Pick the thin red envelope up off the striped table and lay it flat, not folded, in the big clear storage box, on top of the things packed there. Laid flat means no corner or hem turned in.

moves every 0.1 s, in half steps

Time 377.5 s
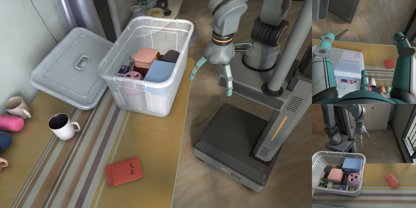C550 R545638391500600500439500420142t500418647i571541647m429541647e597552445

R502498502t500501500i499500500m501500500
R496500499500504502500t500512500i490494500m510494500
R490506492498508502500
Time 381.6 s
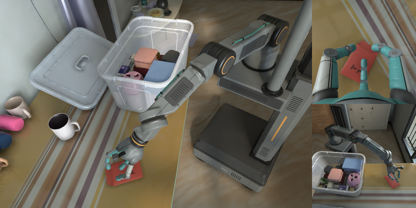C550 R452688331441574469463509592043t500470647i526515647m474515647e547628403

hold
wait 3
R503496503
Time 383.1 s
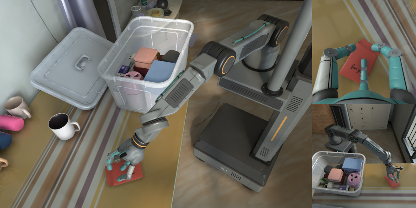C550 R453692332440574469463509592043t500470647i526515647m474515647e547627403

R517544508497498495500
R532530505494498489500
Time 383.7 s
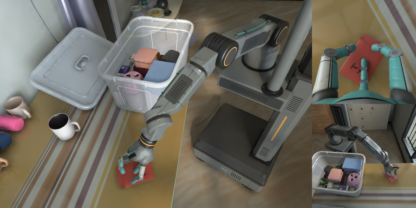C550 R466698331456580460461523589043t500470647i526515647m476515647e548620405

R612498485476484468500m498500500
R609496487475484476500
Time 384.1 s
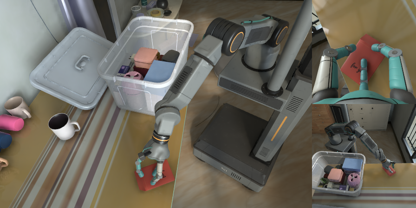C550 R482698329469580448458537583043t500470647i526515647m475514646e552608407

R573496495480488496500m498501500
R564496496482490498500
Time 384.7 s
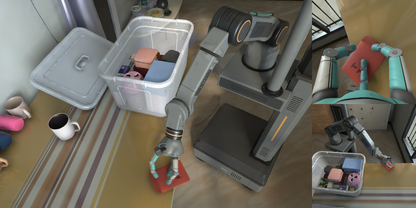C550 R496696327474572436453549574044t500470647i526515647m473515647e555600409

R531482517490502508500m501500500
R536490524492502508500
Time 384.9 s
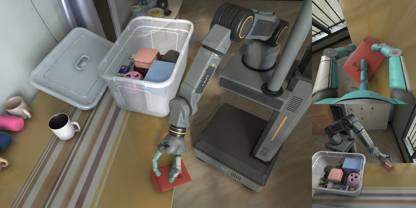C550 R498694329472569434452550572044t500470647i526515647m473516647e557597409

R543496530492504508500
R550500533490504510500
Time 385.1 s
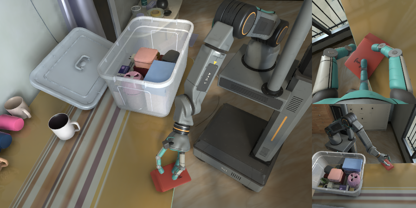C550 R502694331470567432452551572044t500470647i526515647m474515647e558594410

R559500539487504512500
R564500545487504514500
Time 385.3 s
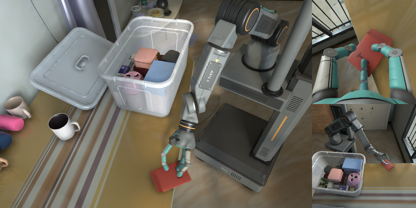C550 R507694333468564430451552570044t500470647i526515647m474515647e560592410

R558498543489506514500
R547498537491504512500
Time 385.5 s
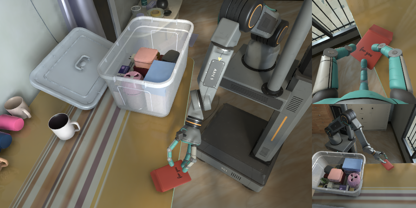C550 R511694337464560429450552569044t500470647i526515647m474515647e562589411

R530498523
hold
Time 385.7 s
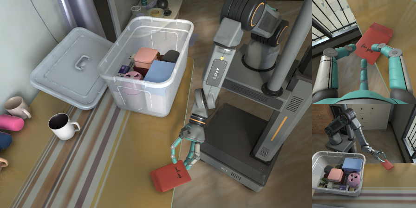C550 R513694339462558428450552569044t500470647i526515647m474515647e563588411

R505498505498500502500
hold
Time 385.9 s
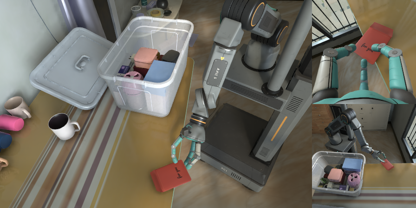C550 R514694339462558428449552569044t500470647i526515647m474515647e563588411

hold
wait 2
R508502502
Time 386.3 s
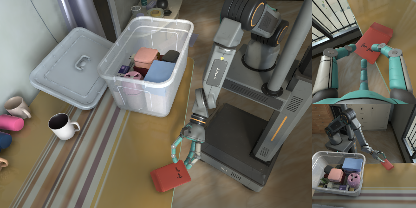C550 R514694339462558428449553568044t500470647i526515647m474515647e563588411

R512506503
R514518503
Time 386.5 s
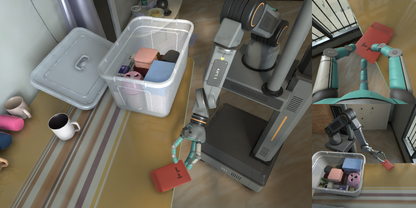C550 R515695339462558428449553568044t500470647i526515647m474515647e563588411

R507530504
R504540501
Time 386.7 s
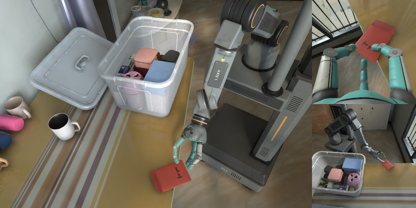C550 R515697339462558428449553568044t500470647i526515647m474515647e563590410

R498542498
R490532488
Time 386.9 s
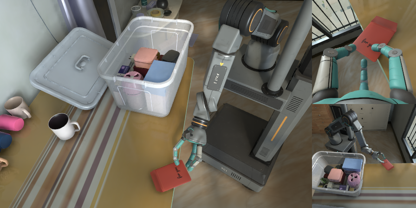C550 R515700339462558428449553568044t500470647i526515647m474515647e562592408

R482520478t500505500i495497500m505497500
R477508474
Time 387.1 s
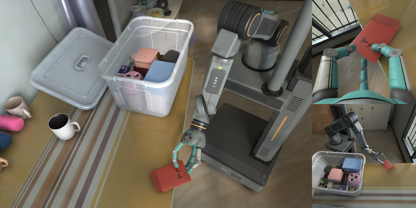C550 R514703337462558428449553568042t500471647i525515647m475515647e561595407

R479502475t500505500i495497500
Ri499499500
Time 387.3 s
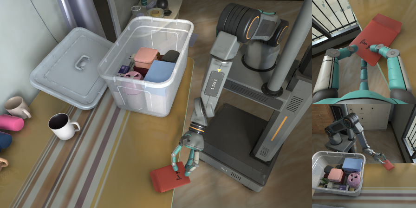C550 R512703335462558428449553568034t500475647i521512647m478513647e560596406

R493498492t500504499i495497498m505497498
Rt500503500i498499500m503498500
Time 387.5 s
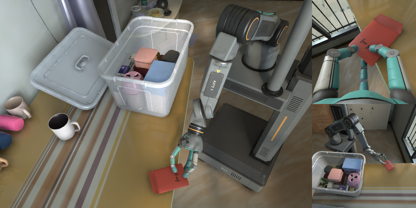C550 R512703334462558428449553568031t500476646i520512647m479512646e560597406

Rt500503499i495497498m504498498
Rt500503501i497498501m502498501
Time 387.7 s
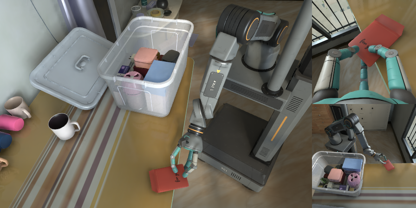C550 R511703334462558428449553568026t500478646i518510646m482511646e560597406

Rt500504501i497498501m503498501
Ri497499501
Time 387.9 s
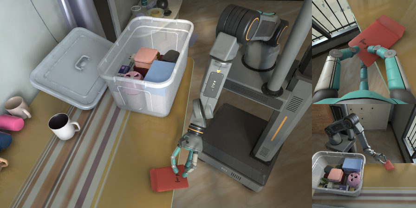C550 R511703334462558428449553568022t500480647i516509647m483510647e560597406

Rt500505500i495498500m504498500
Rt500505500m505497500
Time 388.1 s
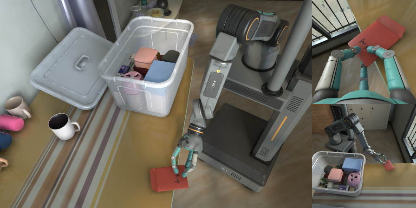C550 R511703334462558428449553568018t500483647i514508647m485509647e560597406

Rt500504498i495497498m505497498
Rt500502500i498499500m503498500
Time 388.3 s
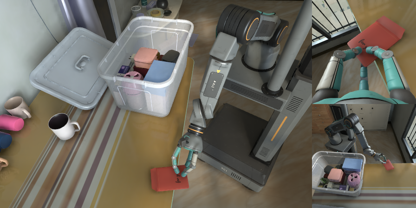C550 R511703334462558428449553568013t500486647i513507647m487508647e560597406

Rt500501500
hold
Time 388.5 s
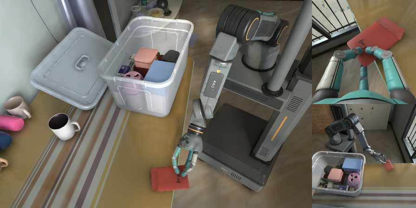C550 R511703334462558428449553568010t500487647i512506647m488507647e560597406

Rm501500500
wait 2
R497486503m501500499
R493470505i499500499
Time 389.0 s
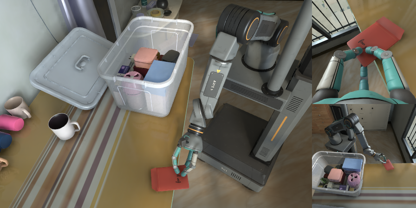C550 R511703334462558428449553568010t500487647i512506647m489507647e560597406

R486442509
R479418514
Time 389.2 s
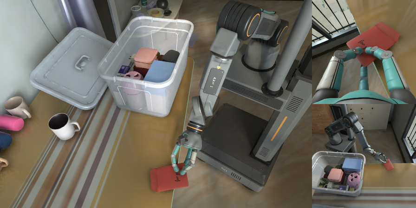C550 R510698334462558428449553568010t500487647i511506646m489507646e561595407

R473398523
R472386535
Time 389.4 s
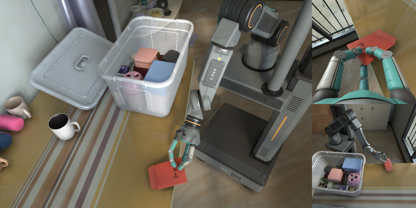C550 R508692336462558428449553568009t500487647i511506646m489507646e562590411

R471380549
R472376562i501500500
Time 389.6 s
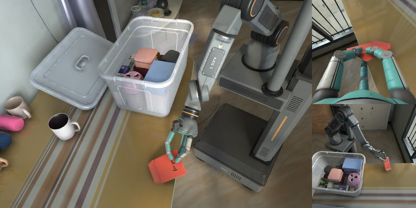C550 R506681340462558428449553568009t500487647i511506646m489507646e563583416

R473376570
R473374576
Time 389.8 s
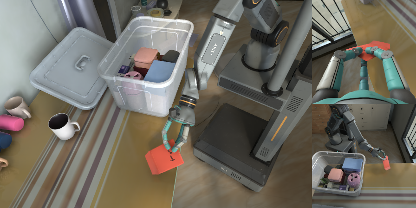C550 R503671345462558428449553568010t500487647i511506646m489507646e566577422

R473374578
R475374578
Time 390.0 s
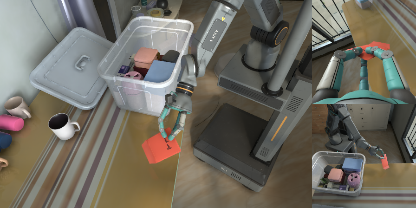C550 R502664350462558428449553568010t500487647i512506646m489507646e569571429

R477376579
R476378581
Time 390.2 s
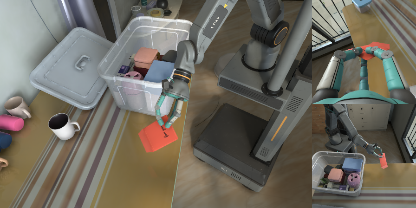C550 R499651357462558428449553568010t500487647i512506646m489507646e572566435

R477382587502498500500
R479386596502496500500
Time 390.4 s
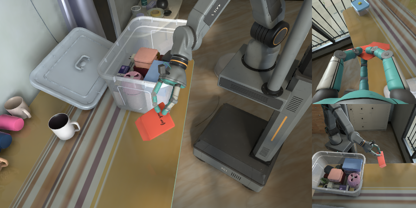C550 R497642364462558427449552568010t500487647i512506646m489507646e575562441

R483394605502492500500
R488402612503490503500
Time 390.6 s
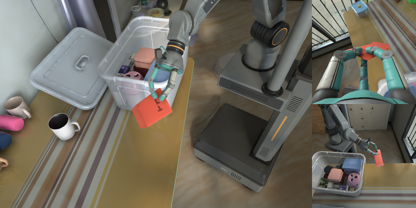C550 R495633372464558427447552567010t500487647i512506646m489507646e579558447

R492414621503486503500
R495424626505484505500
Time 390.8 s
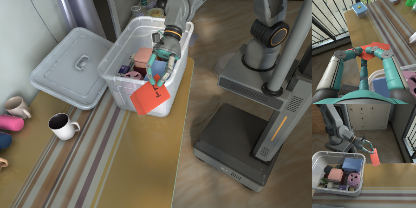C550 R495627382465558426444551566010t500487647i512506646m489507646e581556452

R499438635503482505500
R505450638505480507500
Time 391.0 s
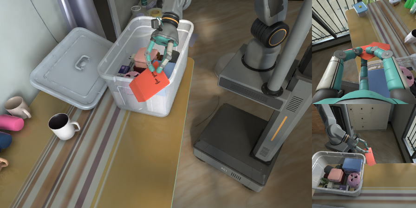C550 R494623389467558426441549564010t500487647i512506646m489507646e584554457

R510462643503478507500
R513472646502474509500
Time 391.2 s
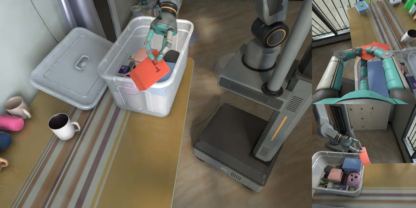C550 R495619403471558424436547560010t500487647i512506646m489507646e585553462

R515482647502472509500
R517488647502472509500
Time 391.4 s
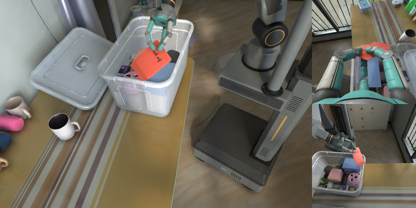C550 R496618412475558423432546557010t500487647i512506646m489507646e585553466

R517492639502474509500
R517494627500476508500
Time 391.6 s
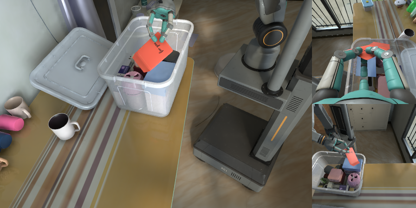C550 R497617423479558421427544552010t500487647i512506646m489507646e584554470

R513496599500480508500
R509496570
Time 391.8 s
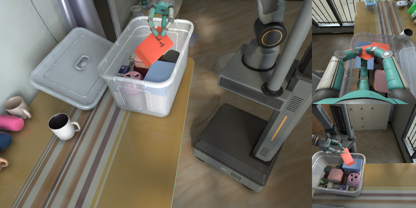C550 R499617434483558420422542547010t500487647i512506646m489507646e583554473

R506496540499492504500
hold
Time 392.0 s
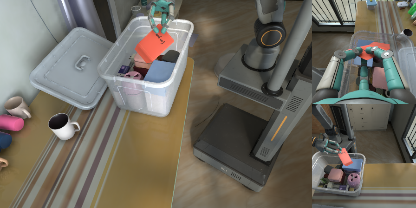C550 R499616437484557420421541545010t500487647i512506646m489507646e582554474

R503500507500498500500
R502500502
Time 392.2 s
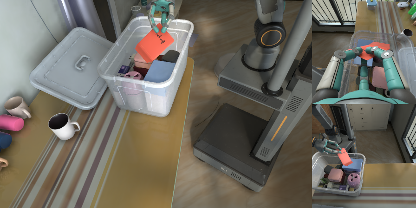C550 R499616438484557420421541545010t500487647i512506646m489507646e582555475

hold
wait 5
R500510502500498500500
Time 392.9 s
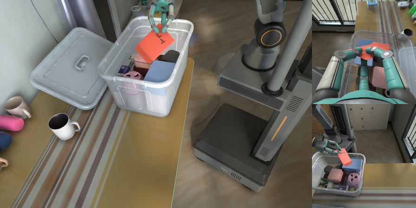C550 R499617438484558420421541545010t500487647i512506646m489507646e582555475

R498526502
R496550501500494500500
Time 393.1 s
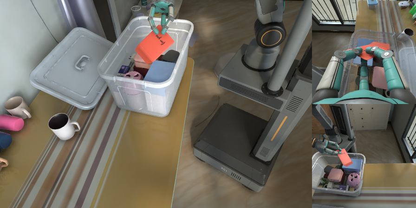C550 R499619438485558420420541544010t500487647i512506646m489507646e581555475

R495568503500492500500
R495580505500492500500
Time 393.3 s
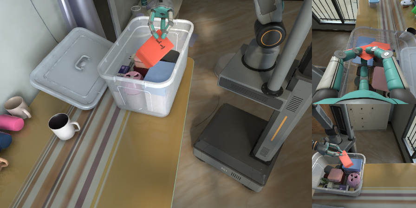C550 R498625438487558419419541542010t500487647i512506646m489507646e578556475

R496584507500492500500
R498578510
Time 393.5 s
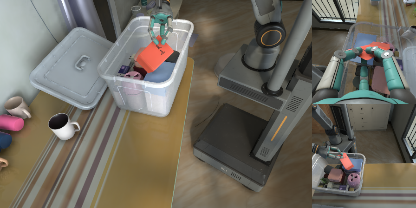C550 R498631438489558419418541540010t500487647i512506646m489507646e574558476

R502574511500496500500
R503566513
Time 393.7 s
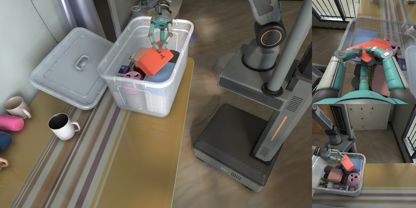C550 R498637439490558419418541540010t500487647i512506646m489507646e571560477

R507562514
R507554514
